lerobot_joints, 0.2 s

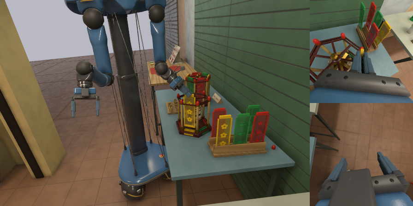R joints 32 -6 129 0 -92 -24, 424 -427 1087, 44 -27 -85, -18 -96 22, 94. L joints -31 -6 113 -43 -83 -120, 492 145 1045, 63 40 -66, 54 -84 0, 9. Torso joints 835. Base. Camera 1218 -481 1447, -80 43 -42, 51 86 -9
{"right_j1.pos": 31.5, "right_j2.pos": -5.7, "right_j3.pos": 128.9, "right_j4.pos": 0.0, "right_j5.pos": -91.8, "right_j6.pos": -24.3, "right_grip.pos": 100, "left_j1.pos": -30.7, "left_j2.pos": -5.8, "left_j3.pos": 112.9, "left_j4.pos": -42.6, "left_j5.pos": -82.6, "left_j6.pos": -120.4, "left_grip.pos": 10, "t1.pos": 835.0, "forward.pos": 0.0, "left.pos": 0.0, "turn_left.pos": 0.0}

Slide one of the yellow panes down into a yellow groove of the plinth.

{"right_j1.pos": 31.5, "right_j2.pos": -5.7, "right_j3.pos": 128.9, "right_j4.pos": 0.0, "right_j5.pos": -91.8, "right_j6.pos": -24.3, "right_grip.pos": 100, "left_j1.pos": -30.5, "left_j2.pos": -5.9, "left_j3.pos": 112.5, "left_j4.pos": -42.4, "left_j5.pos": -81.8, "left_j6.pos": -120.1, "left_grip.pos": 7, "t1.pos": 835.0, "forward.pos": -0.2, "left.pos": 0.0, "turn_left.pos": 0.0}
